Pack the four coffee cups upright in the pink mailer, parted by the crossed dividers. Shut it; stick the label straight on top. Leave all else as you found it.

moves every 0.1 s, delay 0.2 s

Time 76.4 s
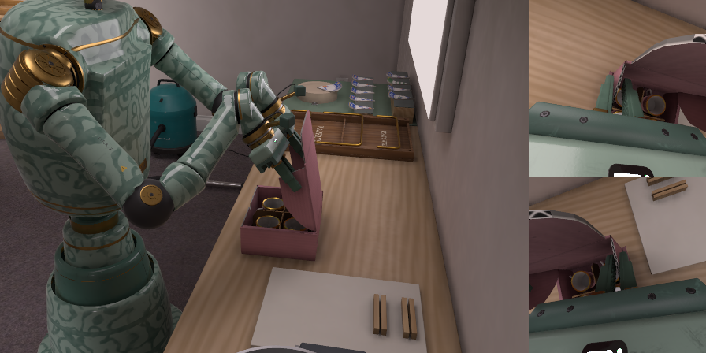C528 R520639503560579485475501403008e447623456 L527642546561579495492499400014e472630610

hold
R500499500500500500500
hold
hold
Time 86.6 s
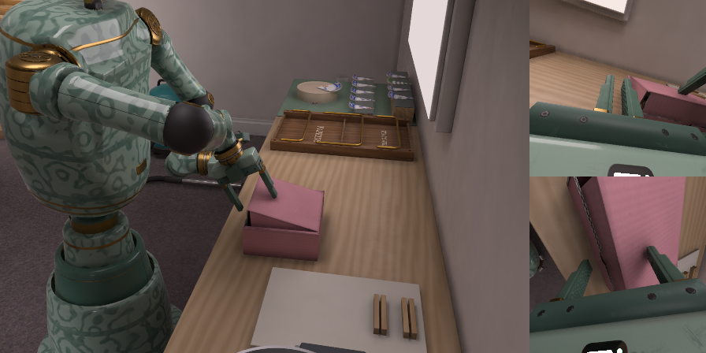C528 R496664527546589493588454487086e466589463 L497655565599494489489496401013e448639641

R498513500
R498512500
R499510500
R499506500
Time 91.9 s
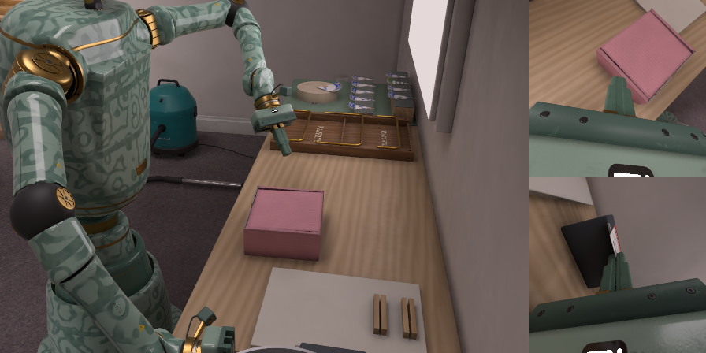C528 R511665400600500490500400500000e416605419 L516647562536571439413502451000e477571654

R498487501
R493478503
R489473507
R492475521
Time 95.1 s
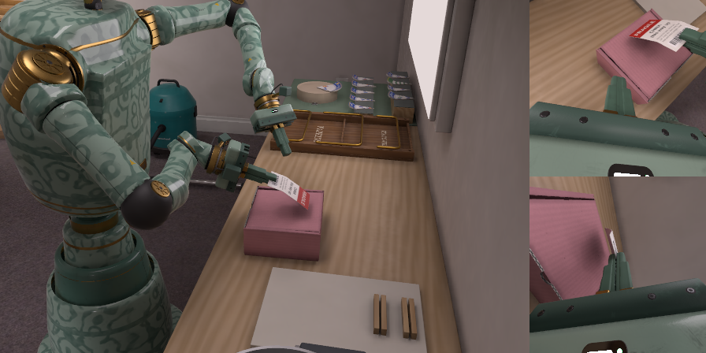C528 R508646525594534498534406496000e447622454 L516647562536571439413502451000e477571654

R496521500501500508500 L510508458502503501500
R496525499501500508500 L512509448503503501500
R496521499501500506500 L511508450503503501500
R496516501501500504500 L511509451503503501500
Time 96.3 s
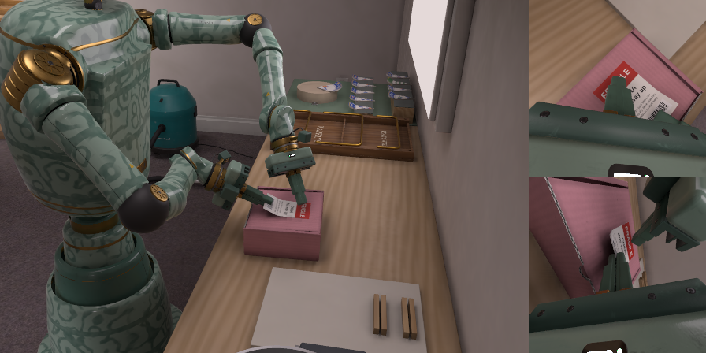C528 R505662525589545498545411494000e445625455 L524664522529576441409502458000e493578610

L499507501
hold
hold
R499498501500500500511 L499505501
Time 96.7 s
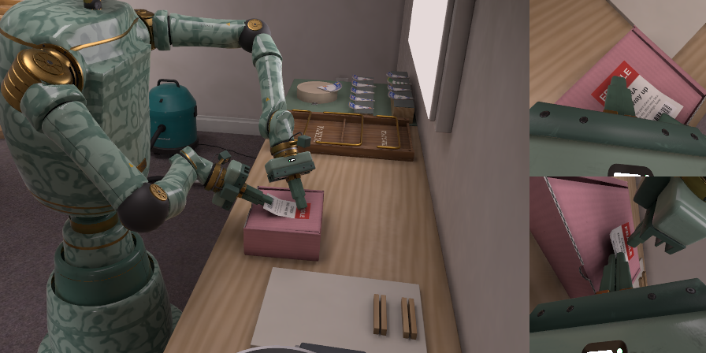C528 R505662525589545498544411494000e445625455 L524665522529575441409502458000e493580611

R497496501 L499503501
R486495502
R473496503500498500500
R465504503499494500500 L502503500
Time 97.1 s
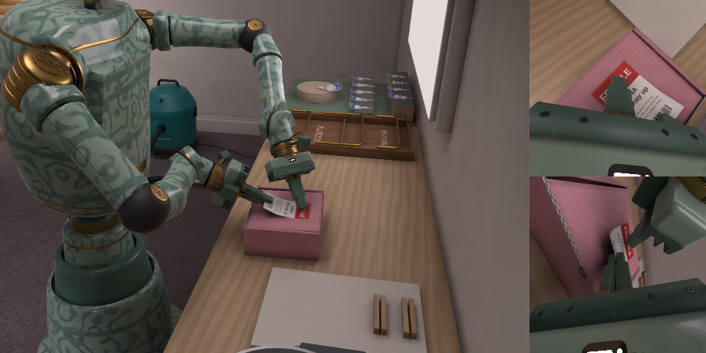C528 R505661525590544497544410494000e444626455 L524665522529575441409502458000e493579611

R464513502498491500500 L504503501
R469521500498489499500
R477526499498488500500 L500502500
R488532498498492503500 L492503501
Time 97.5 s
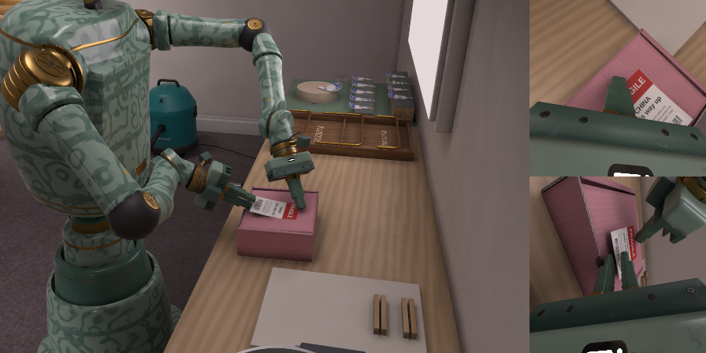C528 R492663526590542505542409500008e440627451 L524665522528575441409502458000e493579610

R499536498 L482503502
R502501500500500501504 L505501499
hold
hold
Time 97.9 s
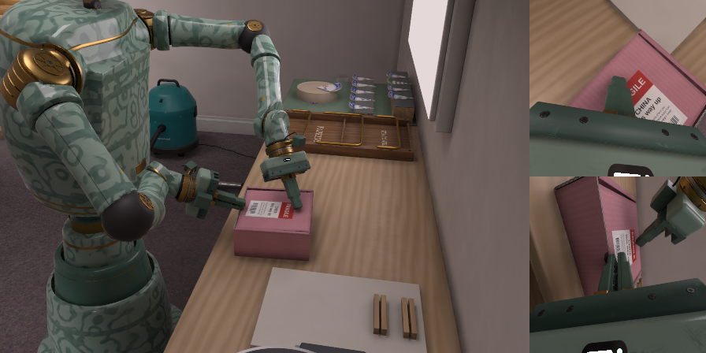C528 R489664526592536512536407505005e440626449 L520665522529575441409502458000e493580612

hold
hold
R496498500500500502509 L493496500
R491494500 L487493501
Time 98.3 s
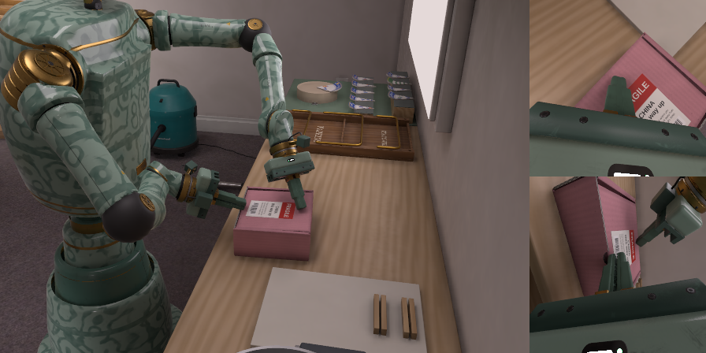C528 R489664526592537512536407505002e440626449 L524665522529576441409502458000e493579610

R482500500500500502500 L482494501500499500500
R478508500500500503500 L479499500
R483520497499499505500 L486505500500499500500
R492530494499498507500 L495509500
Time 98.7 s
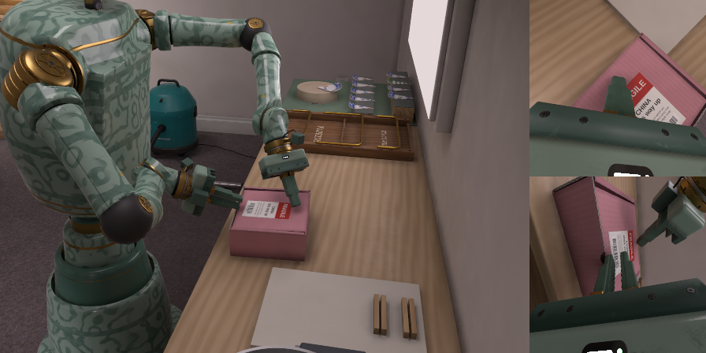C528 R484663526592538512538408505009e437628448 L518663522529576442410502457000e493581614

R502534492499498508500 L500508500
R501501499500500500505 L501499499
hold
R500497499500502501500
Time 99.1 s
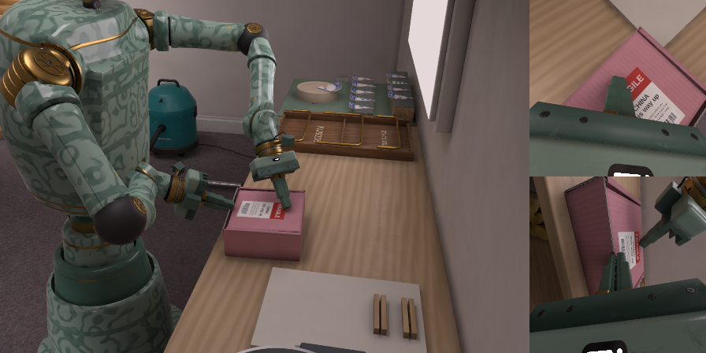C528 R482665527591538515538408506002e437627448 L515665523530575442410502456000e492583615

hold
hold
L500499499
R500501499500500501500
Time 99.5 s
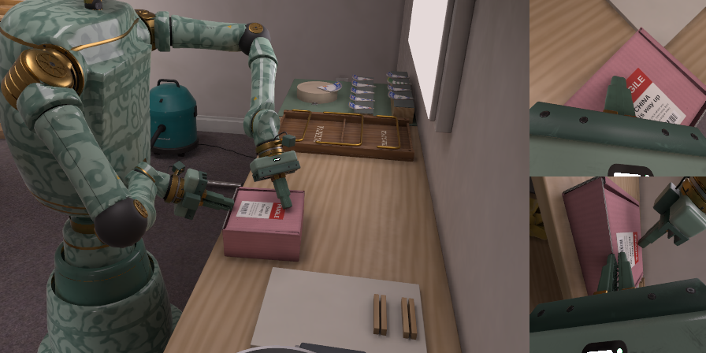C528 R482665526591538514538408505004e436628448 L515665522530576442410502457000e493583615

L500500500
R500500499500500501495 L500499500
R500495499 L499494500
R500490499 L499490500
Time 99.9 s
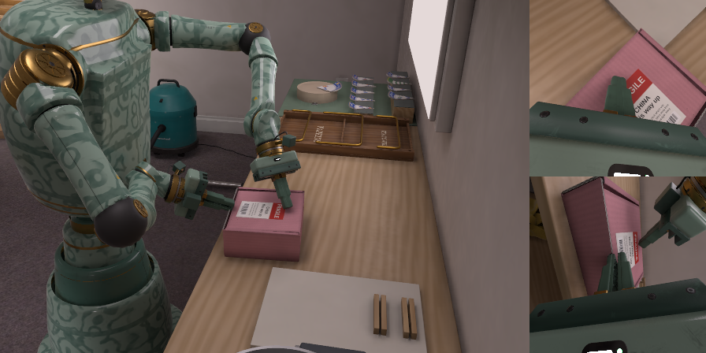C528 R482665526591539515538408505004e436627448 L515665522530576442410502457000e493583614

R501486500 L500487500
R500487500 L500488501
R500493500
hold
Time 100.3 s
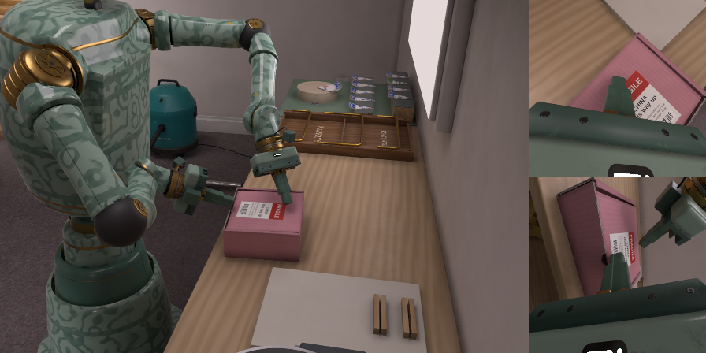C528 R482660526591540515539408505000e437626447 L516660522530576442410502457000e493578615

hold
hold
hold
R494500501498495504500
R488501502497489509500
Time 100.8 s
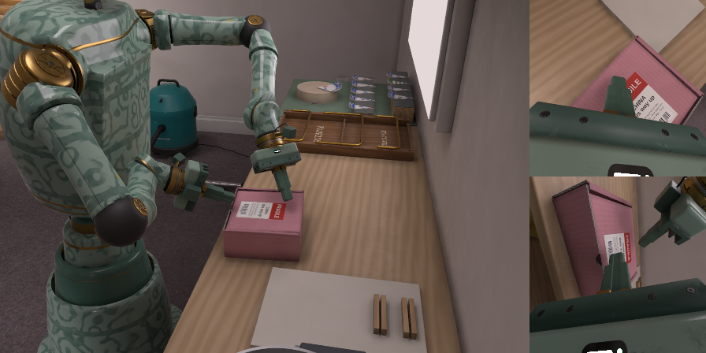C528 R482659526591539515539408505000e437626447 L516659522530576442410502457000e493578615

R485501502497487511500
R485504502497488511500
R488513502497490509500 L499499500
R492522501498493507500
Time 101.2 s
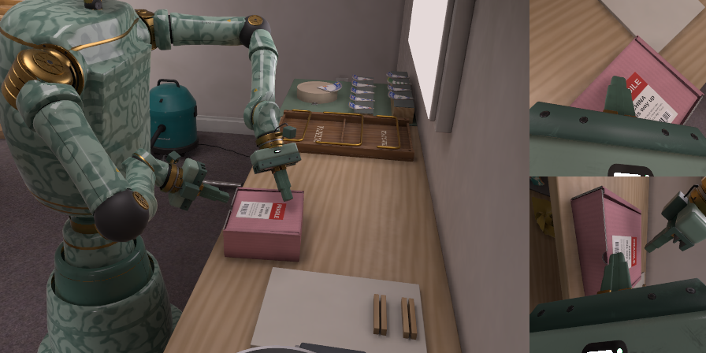C528 R477660527582551526549414516000e440618441 L516659522530576442410502457000e493578615

R498526500499496504500
R503527500 L500500500
R508522500
R513514499
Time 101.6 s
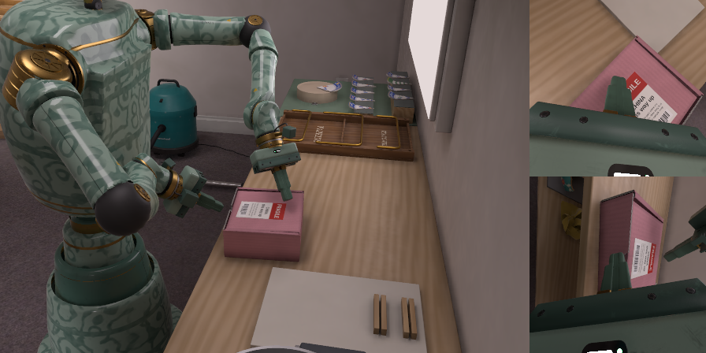C528 R475670527575559531554419523000e440617441 L515659522530576442410502457000e493578615

R515507498
R516502498
R517500498
R517500499
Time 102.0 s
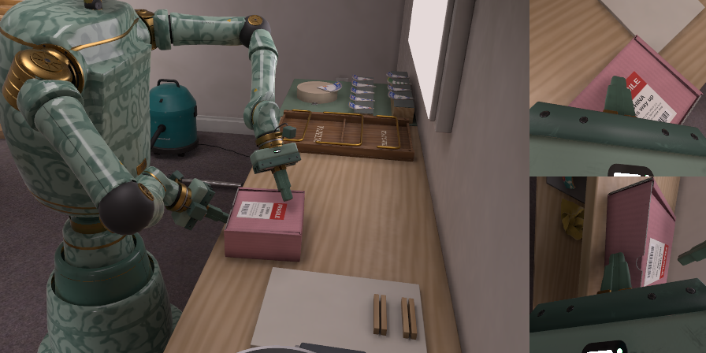C528 R480675526575559531554419522000e442616442 L515659522530576442410502457000e493578615

R518500499
R517500498
R510500499
hold
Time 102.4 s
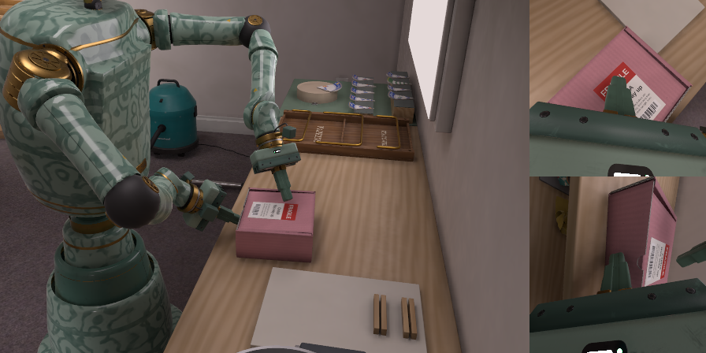C528 R488675526575559531554419522000e445613443 L515659522530576442410502457000e493578615

hold
L507503497500499500500
L514506495
L515508494500499500500
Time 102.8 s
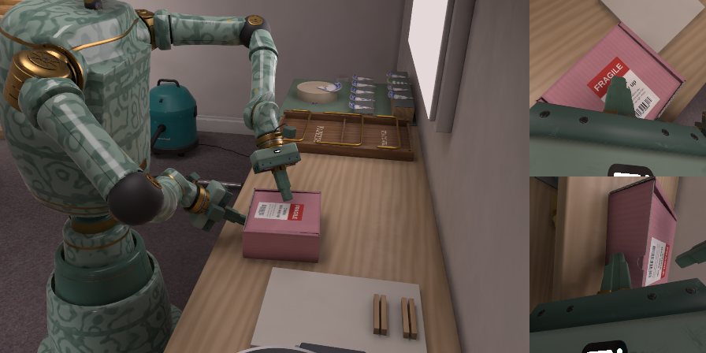C528 R489675526575559531554419522000e445613443 L516659522530576442410502456000e493578614

L512508496500499499500
L505509498
R500499500 L502510500
L500506500
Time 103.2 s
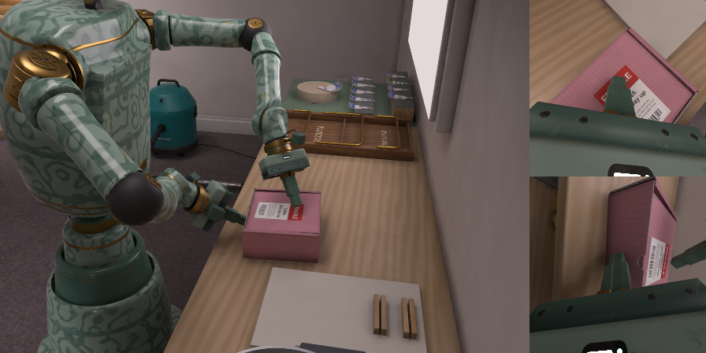C528 R489675526575559531554419522000e445613443 L522663520531576443411503455000e493580610

hold
hold
L491502501500502500500
L482502502500504500500
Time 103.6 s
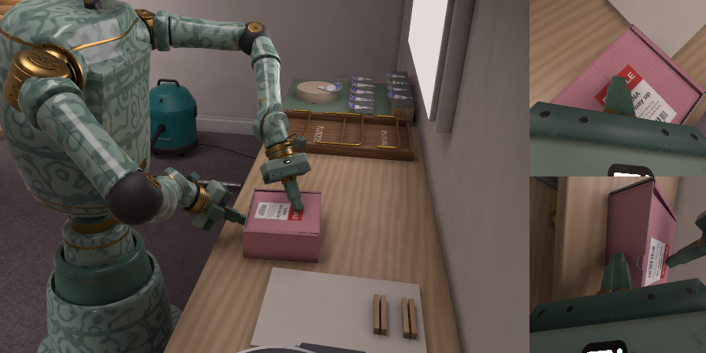C528 R489675526575559531554419522000e446612443 L522665520531575442411503455000e493582610

L477502502500504501500
L477502502501504501500
L477502502501505501500
L478502502501505501500
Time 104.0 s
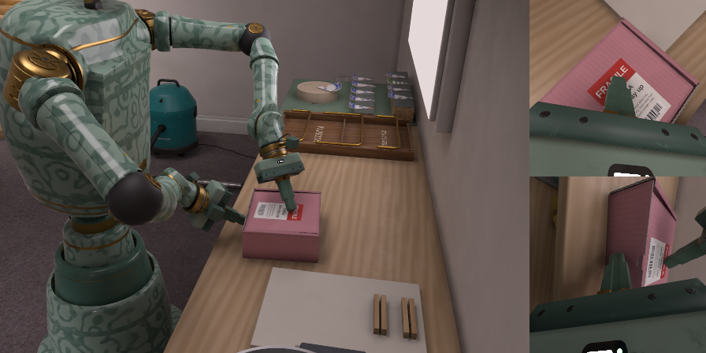C528 R489675526575559531554419522000e445613443 L515665520529575441409503459000e493583613

L478502502500505501500
L477502502500505500500
L478502502500505500500
L479502502500505501500
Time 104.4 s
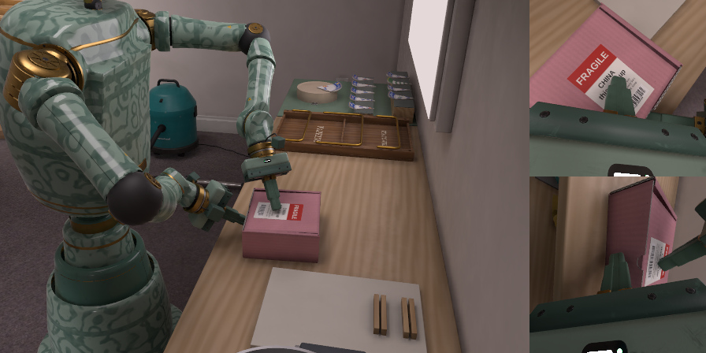C528 R489675526575559531554419522000e445613443 L506665521524576439406503466000e492584616

L486502501
L493502501
hold
hold
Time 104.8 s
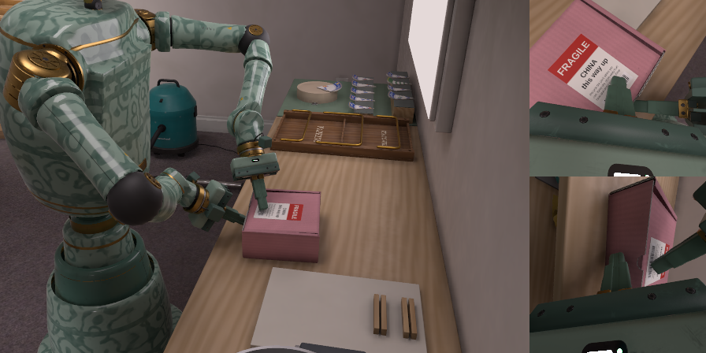C528 R489675526575559531554419522000e445612443 L500665522521575438404503471000e492585617

hold
R494500500 L499492500501500500500
R488499499 L499482502
R483493491 L500471513501499500500e499476515
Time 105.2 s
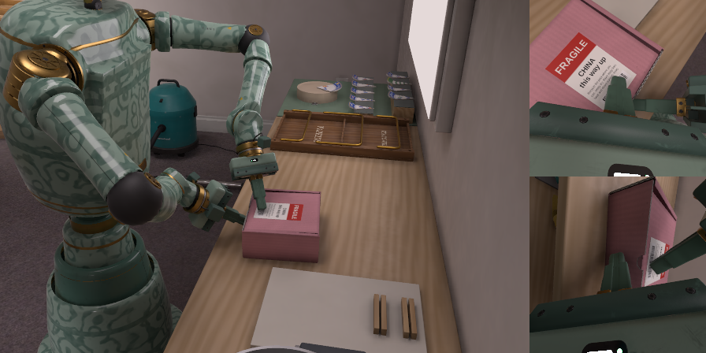C528 R489675526575559531554419522000e445613443 L500665522521576438404503471000e492584617

R481486482 L501468527500498500500e495474529
R483479474 L501472537500495500500e491477538
R486474469500500500540 L500477543500493500540
R489471466500500500540 L499479544500492500540
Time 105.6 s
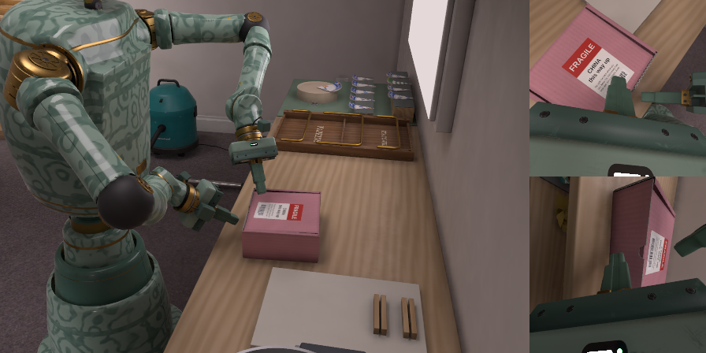C528 R482671520575559531554419522000e439609434 L500653530523576439405503468000e490573628

R490472467500500500538 L500481541500493500540
R494482479 L500489525500496501517
L500497509
hold
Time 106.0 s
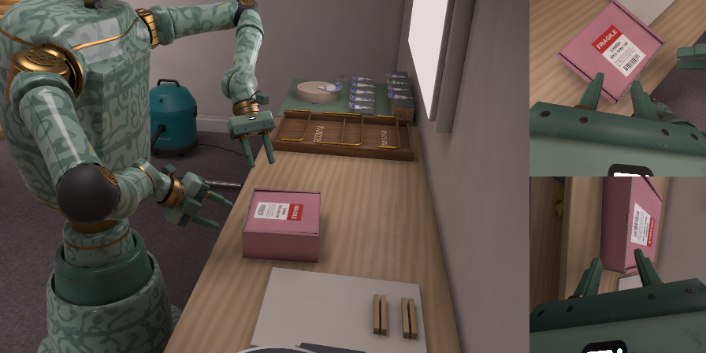C528 R477659506575559531554419522050e429598422 L500645547529576442409503459051e483568644

hold
L499499500
hold
hold
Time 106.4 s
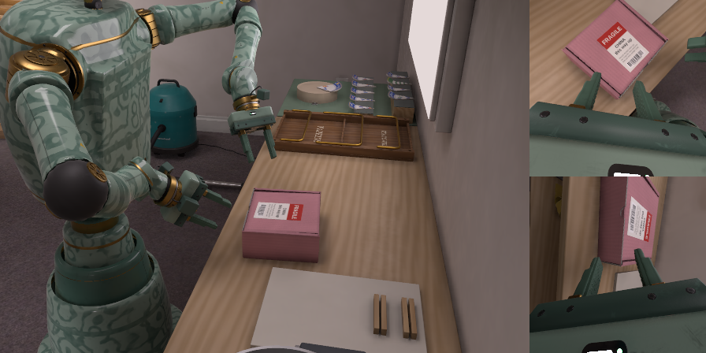C528 R477659505575559531554419523050e429597422 L500645548529576442409502458051e483568644

hold
hold
R499499500
hold
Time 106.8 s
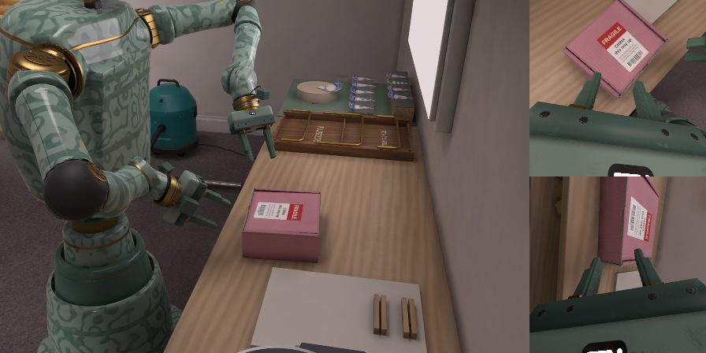C528 R477659505575559531554419522050e429598422 L500645548529576442409502458051e483568644

hold
hold
hold
hold
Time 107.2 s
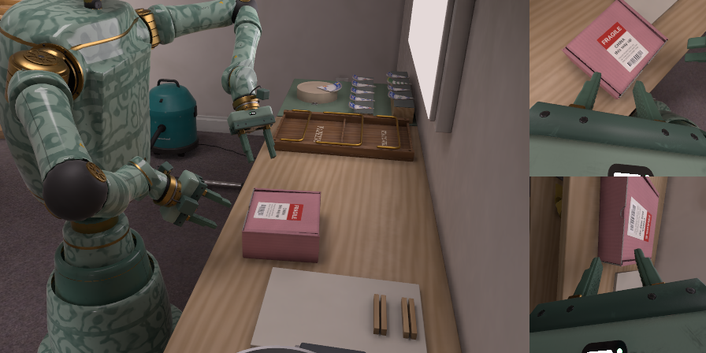C528 R477659505575559531554419522050e429597422 L500645548529576442409502458051e483568644

done
